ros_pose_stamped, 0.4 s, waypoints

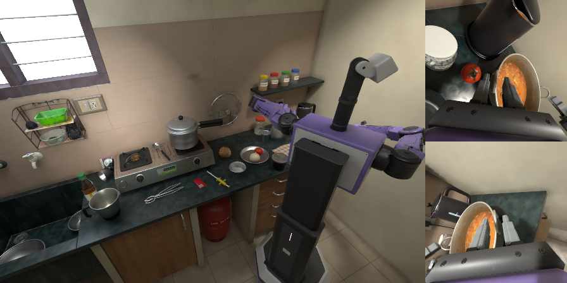R 687 108 154, 68 50 -53, 21 -83 -52, 30. L 607 451 157, 72 -23 -66, 21 -83 52, 30. Base. Camera -890 -221 974, 54 63 -55, 74 -68 -5
right_pose: {position: {x: 0.6865, y: 0.1075, z: 0.1537}, orientation: {x: -0.875, y: 0.010, z: -0.388, w: 0.291}}
right_gripper: {position: 0.0299}
left_pose: {position: {x: 0.6074, y: 0.4506, z: 0.1571}, orientation: {x: 0.888, y: 0.200, z: 0.357, w: 0.210}}
left_gripper: {position: 0.0300}
base: {forward: 0.0000, left: 0.0000, turn_left: 0.000}

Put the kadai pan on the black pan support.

right_pose: {position: {x: 0.7085, y: 0.1226, z: 0.1397}, orientation: {x: -0.874, y: 0.008, z: -0.389, w: 0.292}}
left_pose: {position: {x: 0.6261, y: 0.4443, z: 0.1391}, orientation: {x: 0.886, y: 0.201, z: 0.360, w: 0.209}}
base: {forward: 0.0001, left: 0.0000, turn_left: 0.000}
